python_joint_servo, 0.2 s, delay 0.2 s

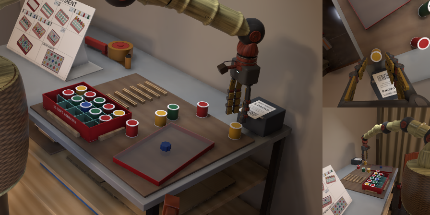R joints 39 69 17 28 0 66 -12, 682 -523 100, 0 0 -100, 45 89 0, 53. Torso joints 327. Base. Camera -626 -1236 913, 69 54 -49, 64 -76 7
arm.servo_j([0.678, 1.208, 0.289, 0.493, 0.002, 1.148, -0.216])
arm.gripper.move(0.053)
torso.move(0.327)
base.move(0.000, 0.000, 0.000)

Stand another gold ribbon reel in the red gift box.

arm.servo_j([0.678, 1.245, 0.288, 0.467, 0.002, 1.138, -0.217])
arm.gripper.move(0.030)
